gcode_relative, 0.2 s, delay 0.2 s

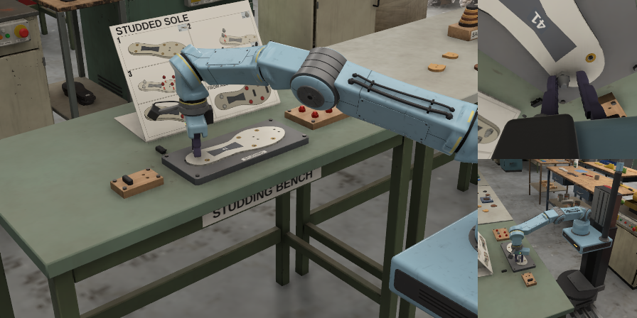R 721 275 919, 0 0 -100, -88 47 0, 26. Base. Camera -480 1065 1608, 71 -54 -45, -62 -79 -3

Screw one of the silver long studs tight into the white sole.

G91 G1 X4.3 Y0.0 Z0.2 A0.0 B0.0 C9.7 S25.7
